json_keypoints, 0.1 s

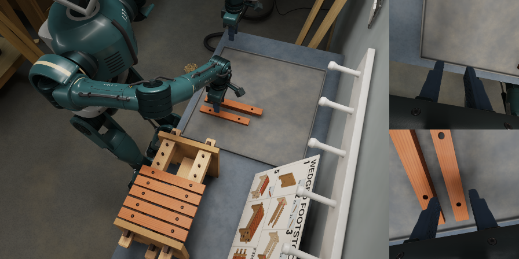R 436 55 895, 0 0 -100, -1 -100 0, 42. L 401 322 997, 0 1 -100, -3 -100 -1, 30. Base. Camera 663 -594 1863, -24 46 -86, 93 37 -7
{"right": {"points": [435.9, 55.2, 1014.6, 436.4, 86.3, 894.7, 435.7, 24.5, 894.6]}, "left": {"points": [401.2, 320.4, 1117.3, 400.4, 296.8, 997.0, 401.9, 346.7, 997.5]}, "base": [0.0, 0.0, 0.000]}

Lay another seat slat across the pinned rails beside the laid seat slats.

{"right": {"points": [444.6, 54.7, 988.6, 445.0, 85.8, 868.6, 444.3, 24.0, 868.6]}, "left": {"points": [401.5, 320.5, 1117.0, 400.7, 296.9, 996.7, 402.2, 346.7, 997.3]}}
